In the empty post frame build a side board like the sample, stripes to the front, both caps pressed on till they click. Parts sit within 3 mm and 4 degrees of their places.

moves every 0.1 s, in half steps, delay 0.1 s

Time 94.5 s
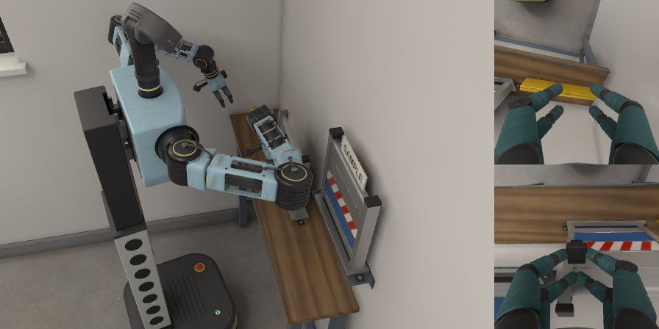C544 R526763527533594506482501598021t518482630i519519631m481505627r481494626e525706447 L475778638530595513461500592038t519527631i519473631m481472631r481527631e386703637

R493444623i500473487m500488494r500511494e509472626
R493444623
R495446624
R495446624t500516494i500474488m500489494
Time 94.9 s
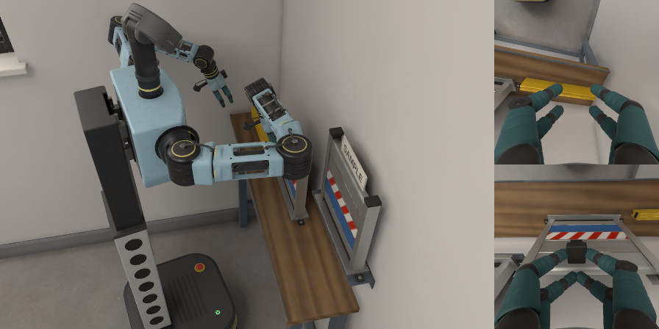C544 R525754548533594506481501598021t518482630i519519631m481505627r481494627e528702468 L475779638530595513461500592038t519527631i519473631m481472631r481527631e386703637

R496448622
R499450619
R502456609
R511472593
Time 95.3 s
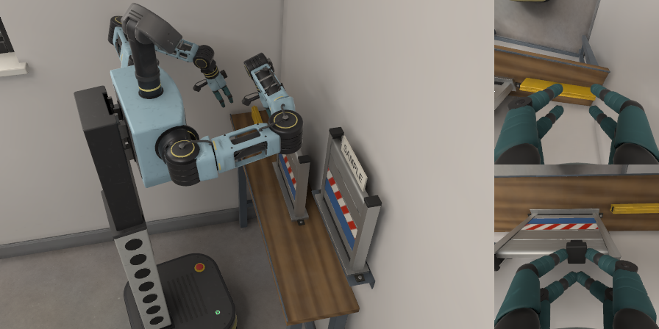C544 R525746569533594505481501598021t518482630i519519631m481506627r481494627e524699489 L475778638530595513461500592038t519527631i519473631m481472631r481527631e386703637

R523488574
R534504559
R541514548
R542518540
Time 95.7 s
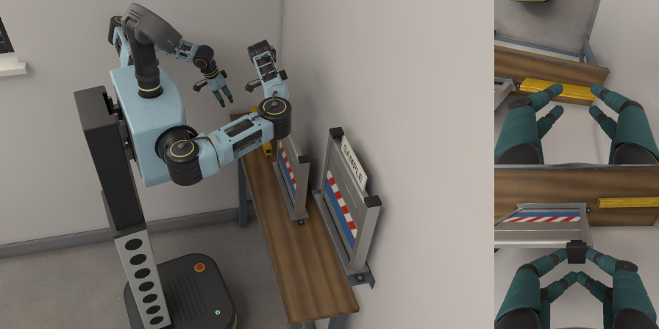C544 R528744582533594506481501598021t518482630i519519631m481506627r481494627e517698502 L475778638530595513461500592038t519527631i519473631m481472631r481527631e386703637

R538518533
R526512518
hold
R507502498
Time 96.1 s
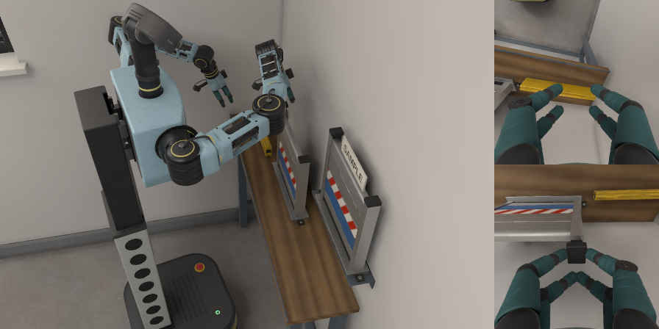C544 R534746588533594506481500598021t518482630i519519631m481506627r481494627e513699507 L475779638530595513461500592038t519527631i519473631m481472631r481527631e386703637

hold
R501500496
hold
hold
hold
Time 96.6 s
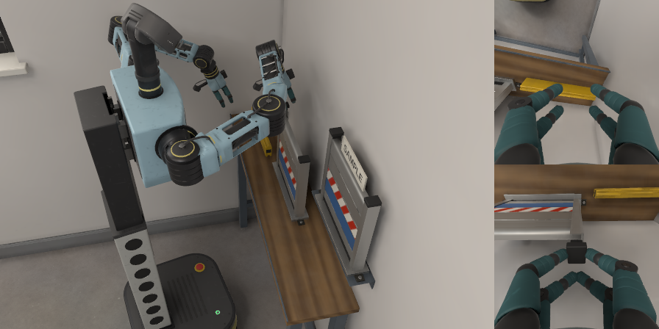C544 R534747588534594507481500598021t518482630i519519631m481506627r481494627e513699507 L475778638530595513461500592038t519527631i519473631m481472631r481527631e386703637

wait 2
R500506494502500501500
R499512491504498501500e507498490
R499518491e507502490
R500520494
